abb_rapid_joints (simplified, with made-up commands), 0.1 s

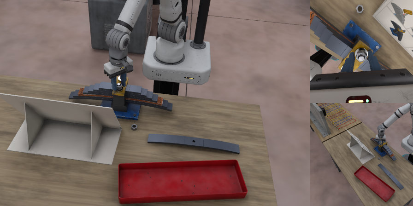R joints 26 15 118 0 47 110, 448 -193 158, -1 0 -100, 69 -73 -1, 34. Torso joints 480. Base. Camera 1531 17 1059, -74 -4 -67, -10 99 6
MoveAbsJ [26.3,15.0,118.3,-0.3,47.4,110.3], v10, fine, tool0;
g_MoveTo 34.1;
Set_torso [480.1];
Set_base [0.0,0.0,0.0];

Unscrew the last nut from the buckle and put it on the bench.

MoveAbsJ [26.2,14.9,118.5,-0.4,46.9,129.0], v10, fine, tool0;
g_MoveTo 0.1;
Set_base [0.1,0.0,0.0];
